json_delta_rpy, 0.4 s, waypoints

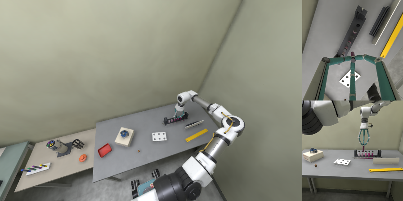R 495 -476 174, 0 1 -100, -99 11 0, 12, tips 0 -10 198, 12 7 199, -11 7 199. Base. Camera 66 -39 1061, 62 -23 -75, -36 -93 0

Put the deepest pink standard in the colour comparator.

{"arm": {"position": {"x": 23.8, "y": -108.7, "z": 11.6}, "rotation": {"roll": -0.5, "pitch": -0.1, "yaw": 0.0}, "grip": 0.00, "thumb": {"thumb_x": 0.0, "thumb_y": 9.4, "thumb_z": -3.2}, "index": {"index_x": -13.3, "index_y": -8.0, "index_z": -5.0}, "middle": {"middle_x": 13.9, "middle_y": -8.1, "middle_z": -6.0}}, "base": {"forward": 0.0, "left": 0.1, "turn_left": 0.0}}
